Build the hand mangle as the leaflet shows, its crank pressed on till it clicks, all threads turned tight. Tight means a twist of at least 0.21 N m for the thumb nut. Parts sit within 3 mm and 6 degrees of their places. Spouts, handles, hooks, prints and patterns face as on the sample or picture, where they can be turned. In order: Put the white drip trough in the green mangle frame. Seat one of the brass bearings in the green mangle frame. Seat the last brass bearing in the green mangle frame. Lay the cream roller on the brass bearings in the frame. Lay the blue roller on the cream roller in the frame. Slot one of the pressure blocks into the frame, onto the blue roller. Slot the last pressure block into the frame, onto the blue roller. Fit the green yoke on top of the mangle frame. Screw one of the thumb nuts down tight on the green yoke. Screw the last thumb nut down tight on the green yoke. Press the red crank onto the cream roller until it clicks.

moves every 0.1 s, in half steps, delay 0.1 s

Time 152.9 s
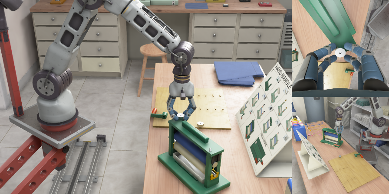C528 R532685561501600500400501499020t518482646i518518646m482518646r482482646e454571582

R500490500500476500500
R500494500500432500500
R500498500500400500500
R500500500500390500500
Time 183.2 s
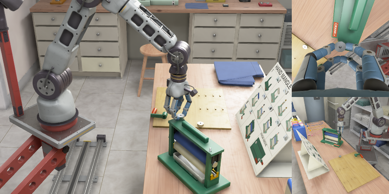C528 R529686564501600500422501437021t518481645i518518645m482504641r482495641e453570583

R506496503500536500500
R506496503499534499500
R503496503499522499500
hold
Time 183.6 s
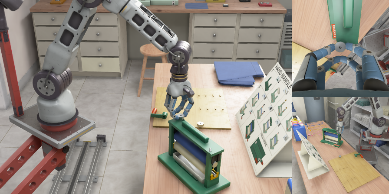C528 R530686565501600500411501453021t517482645i518518645m482504641r482495641e453570584

R500498500500502500500
hold
R500498500500504500500
R501498501500518500500
R504498502500530500500
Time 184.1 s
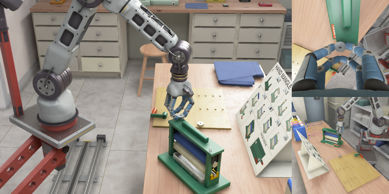C528 R530686565501600500409501458021t517482645i518518645m482504641r482495641e453570584

R504498502500522500500
R501498501
Rt503532482i499455471m500470479
hold
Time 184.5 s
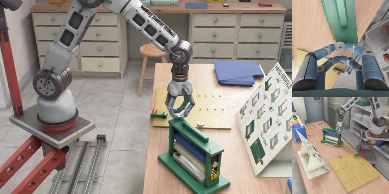C528 R531686565501600500406501466021t517482645i518518645m482504641r482495641e454571584

R500498500500506500500i499455471
R503498500499518501500i499455471
R504498502497530500500i498455471
R504498502499524499500i498455471
